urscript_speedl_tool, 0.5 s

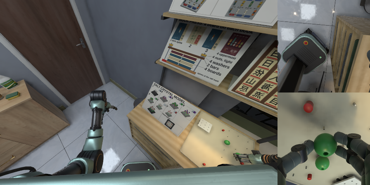R 706 780 89, -3 97 26, -99 0 -13, 28, tips 0 -22 145, 12 23 147, -12 24 147. L -233 653 335, 0 100 0, 65 0 76, 126, tips 0 75 145, 12 -74 147, -12 -74 147. Base. Camera 1619, 0 76 66, 100 0 0

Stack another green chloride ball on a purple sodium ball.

speedl(in_tool([-0.170, 0.076, 0.000, 0.02, -0.01, 0.11]), a=5) # right
rq_move(228) # right
set_thumb([0.000, 0.000, 0.000]) # right
set_index([0.000, 0.000, 0.000]) # right
set_middle([0.000, 0.000, 0.000]) # right
speedl(in_tool([0.000, 0.000, 0.000, 0.00, 0.00, 0.00]), a=5) # left
rq_move(0) # left
set_thumb([0.000, 0.000, 0.000]) # left
set_index([0.000, 0.000, 0.000]) # left
set_middle([0.000, 0.000, 0.000]) # left
set_base([0.000, 0.000, 0.000])
